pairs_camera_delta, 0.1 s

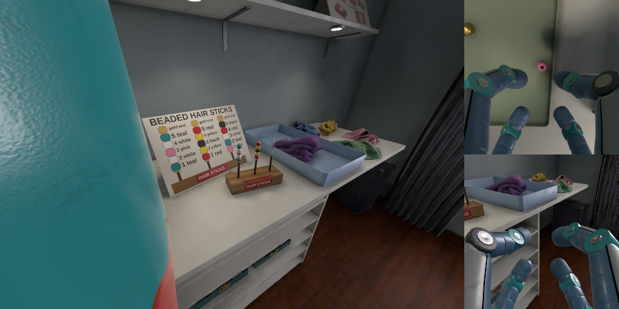R 223 223 134, 44 -42 80, 64 76 5, 30, tips 0 -22 123, 22 0 123, 0 21 123, -22 0 123. L -364 41 549, 0 88 47, 23 -46 86, 37, tips 0 25 123, 26 0 123, 0 -25 123, -25 0 123. Base. Head 58 28. Camera 407, 0 -88 -47

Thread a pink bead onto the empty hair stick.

R: position x=+0 y=+0 z=+0 grip=-1 thumb thumb_x=+0 thumb_y=+0 thumb_z=+0 index index_x=+0 index_y=+0 index_z=+0 middle middle_x=+0 middle_y=+0 middle_z=+0 ring ring_x=+0 ring_y=+0 ring_z=+0 | L: position x=+4 y=+35 z=+12 rotation rx=+0.1 ry=+0.0 rz=+0.1 grip=+1 thumb thumb_x=+0 thumb_y=+0 thumb_z=+0 index index_x=+0 index_y=+0 index_z=+0 middle middle_x=+0 middle_y=+0 middle_z=+0 ring ring_x=+0 ring_y=+0 ring_z=+0 | base forward=+0 left=+0 turn_left=+0.0
